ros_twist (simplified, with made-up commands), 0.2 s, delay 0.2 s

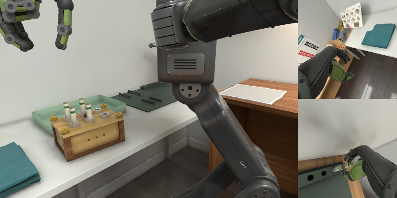R 253 -873 903, 0 0 -100, 26 -96 0, 30, tips 15 24 124, 24 69 126, 6 69 125, -10 40 66, -21 39 60. L 202 477 1179, 1 1 -100, -94 -34 -1, 34, tips 15 -22 125, 24 -71 125, 6 -71 125, -10 -40 66, -21 -39 59. Base. Camera -26 768 1192, 22 -92 -31, -97 -22 -3

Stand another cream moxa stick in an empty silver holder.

right_twist: {linear: {x: 0.000, y: 0.000, z: 0.000}, angular: {x: 0.00, y: 0.00, z: 0.00}}
right_gripper: {position: 0.030}
right_thumb: {thumb_x: 0.000, thumb_y: 0.000, thumb_z: 0.000}
right_index: {index_x: 0.000, index_y: 0.000, index_z: 0.000}
right_middle: {middle_x: 0.000, middle_y: 0.000, middle_z: 0.000}
right_ring: {ring_x: 0.000, ring_y: 0.000, ring_z: 0.000}
right_little: {little_x: 0.000, little_y: 0.000, little_z: 0.000}
left_twist: {linear: {x: 0.000, y: 0.000, z: 0.000}, angular: {x: 0.00, y: 0.00, z: 0.00}}
left_gripper: {position: 0.034}
left_thumb: {thumb_x: 0.000, thumb_y: 0.000, thumb_z: 0.000}
left_index: {index_x: 0.000, index_y: 0.000, index_z: 0.000}
left_middle: {middle_x: 0.000, middle_y: 0.000, middle_z: 0.000}
left_ring: {ring_x: 0.000, ring_y: 0.000, ring_z: 0.000}
left_little: {little_x: 0.000, little_y: 0.000, little_z: 0.000}
cmd_vel: {linear: {x: 0.000, y: 0.000}, angular: {z: 0.00}}
